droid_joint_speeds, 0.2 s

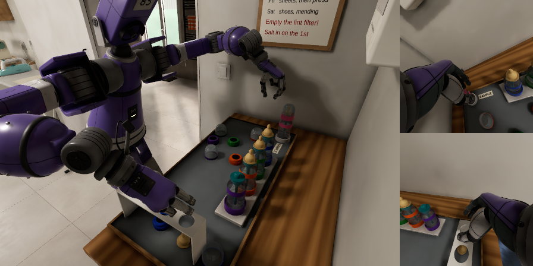R joints 129 80 -115 112 87 -38 51, 500 -273 1087, 6 51 -86, 99 -12 0, 50, tips 15 14 124, 24 79 126, 6 79 126, -10 40 66. L joints 126 68 -97 107 70 -73 52, 527 313 1144, 1 -1 -100, -98 -17 -1, 24, tips 15 -28 124, 24 -66 125, 6 -66 126, -10 -40 66. Torso joints 487. Base. Camera 733 -527 1477, -47 71 -53, 84 54 -2

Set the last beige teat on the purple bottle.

[-0.61, 0.35, -0.07, -0.56, 1.66, 0.64, -1.96, 0.48, 0.000, 0.000, 0.000, 0.000, 0.000, 0.000, 0.000, 0.000, 0.000, 0.000, 0.000, 0.000, 0.00, -0.01, 0.00, 0.00, 0.00, 0.00, 0.00, 0.75, 0.000, 0.000, 0.000, 0.000, 0.000, 0.000, 0.000, 0.000, 0.000, 0.000, 0.000, 0.000, 0.000, 0.000, 0.000, 0.00]
